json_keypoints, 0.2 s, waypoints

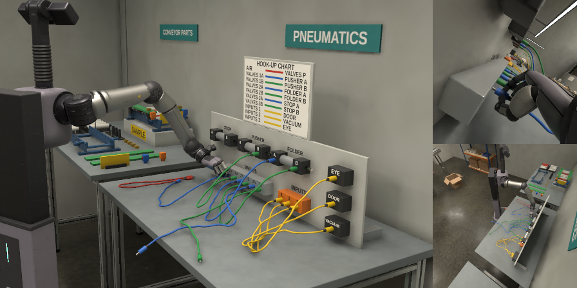R 464 -531 904, 13 -53 -84, -49 -77 41, 1, tips 14 29 90, 15 49 92, 6 37 53, -8 36 47. Base. Camera -1214 -1454 1488, 84 49 -23, 50 -87 1
{"arm": {"points": [448.9, -467.4, 1004.5, 469.5, -522.4, 899.3, 458.9, -538.9, 908.1], "thumb": [14.2, 28.9, 90.3], "index": [15.3, 48.6, 92.1], "middle": [5.7, 37.4, 52.7], "ring": [-8.2, 35.5, 46.9]}, "base": [0.0, 0.0, 0.000]}

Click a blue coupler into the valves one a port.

{"arm": {"points": [453.6, -469.3, 1004.7, 474.0, -524.8, 899.9, 464.2, -540.3, 908.0], "thumb": [17.7, 50.9, 74.9], "index": [20.2, 26.9, 75.1], "ring": [-8.2, 35.5, 46.8]}, "base": [0.0, -0.1, 0.000]}
